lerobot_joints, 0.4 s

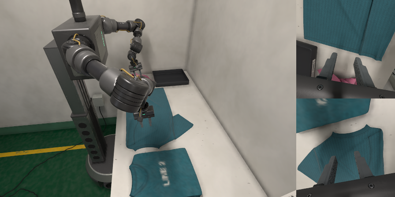R joints 87 56 -121 130 -61 -28 68, 362 -346 207, 10 0 -99, -99 0 -10, 38. L joints 81 38 -125 134 -64 -44 -88, 348 265 183, 20 0 -98, -98 -1 -20, 38. Torso joints 935. Base. Camera 331 -957 875, 6 79 -61, 99 -10 -3
{"right_j1.pos": 86.9, "right_j2.pos": 55.9, "right_j3.pos": -121.2, "right_j4.pos": 130.0, "right_j5.pos": -61.5, "right_j6.pos": -27.6, "right_j7.pos": 68.0, "right_grip.pos": 35, "left_j1.pos": 81.3, "left_j2.pos": 37.9, "left_j3.pos": -124.5, "left_j4.pos": 134.4, "left_j5.pos": -64.2, "left_j6.pos": -43.8, "left_j7.pos": -88.4, "left_grip.pos": 35, "t1.pos": 935.4, "forward.pos": 0.0, "left.pos": 0.0, "turn_left.pos": 0.0}

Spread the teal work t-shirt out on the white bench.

{"right_j1.pos": 96.7, "right_j2.pos": 52.9, "right_j3.pos": -118.6, "right_j4.pos": 122.0, "right_j5.pos": -67.0, "right_j6.pos": -10.7, "right_j7.pos": 66.0, "right_grip.pos": 35, "left_j1.pos": 89.1, "left_j2.pos": 37.0, "left_j3.pos": -119.2, "left_j4.pos": 130.0, "left_j5.pos": -66.5, "left_j6.pos": -29.8, "left_j7.pos": -90.4, "left_grip.pos": 35, "t1.pos": 933.4, "forward.pos": 0.0, "left.pos": 0.0, "turn_left.pos": 0.0}
